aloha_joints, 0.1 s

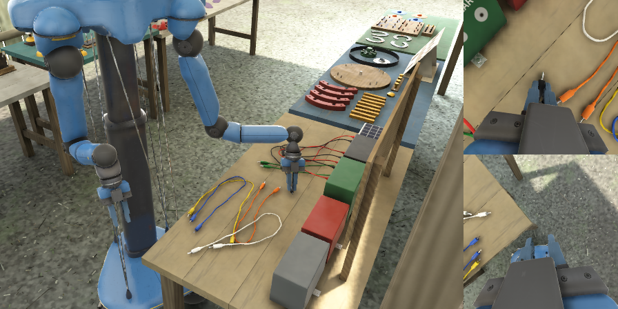R joints -8 -18 136 -4 -94 7, 391 -183 142, 40 0 -91, 0 -100 0, 30. L joints 54 11 84 24 -92 -80, 413 520 28, 36 -19 -91, -46 -89 0, 12. Torso joints 773. Base. Camera 1382 -375 1079, -70 43 -57, 50 86 4
[0.942, 0.201, 1.466, 0.416, -1.598, -1.395, 0.13, -0.147, -0.309, 2.370, -0.061, -1.648, 0.130, 0.32, 0.773, 0.000, 0.000, 0.000]

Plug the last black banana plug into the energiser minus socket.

[0.941, 0.193, 1.581, 0.405, -1.647, -1.236, 0.00, -0.146, -0.309, 2.370, -0.061, -1.648, 0.129, 0.32, 0.773, 0.000, 0.000, 0.000]
